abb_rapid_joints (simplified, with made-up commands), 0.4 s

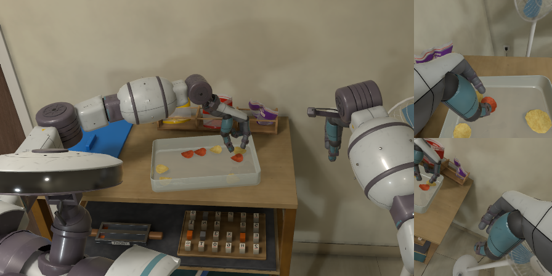R joints 142 74 -85 104 -93 74 -160, 740 -423 228, 0 0 -100, 98 20 0, 31, tips 22 32 153, 30 84 155, 6 83 154. L joints 126 22 -87 73 95 -58 16, 884 -96 62, -22 -16 -96, -77 64 7, 13, tips 22 -35 153, 23 -81 155, 9 -54 92. Torso joints 285. Camera -256 -485 947, 75 33 -58, 38 -93 -4
T_ROB_R: MoveAbsJ [142.4,73.5,-85.3,103.9,-92.6,73.9,-159.7], v10, fine, tool0;
T_ROB_R: g_MoveTo 30.6;
T_ROB_R: Set_thumb [21.7,32.5,153.5];
T_ROB_R: Set_index [30.1,83.6,154.7];
T_ROB_R: Set_middle [5.7,83.4,154.3];
T_ROB_L: MoveAbsJ [126.0,21.5,-86.8,73.4,95.2,-57.6,16.1], v10, fine, tool0;
T_ROB_L: g_MoveTo 12.6;
T_ROB_L: Set_thumb [21.6,-34.8,153.1];
T_ROB_L: Set_index [23.1,-81.5,154.8];
T_ROB_L: Set_middle [8.8,-54.2,92.3];
Set_torso [284.9];

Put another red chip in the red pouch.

T_ROB_R: MoveAbsJ [142.5,73.5,-85.3,104.0,-92.6,73.9,-159.6], v10, fine, tool0;
T_ROB_R: g_MoveTo 30.8;
T_ROB_R: Set_thumb [21.6,32.7,153.4];
T_ROB_R: Set_index [30.1,83.7,154.7];
T_ROB_R: Set_middle [5.7,83.4,154.2];
T_ROB_L: MoveAbsJ [123.5,20.7,-87.1,72.6,93.3,-55.8,15.9], v100, fine, tool0;
T_ROB_L: g_MoveTo 12.9;
T_ROB_L: Set_thumb [21.5,-34.4,153.8];
T_ROB_L: Set_index [23.4,-81.9,154.4];
T_ROB_L: Set_middle [8.8,-54.2,92.4];
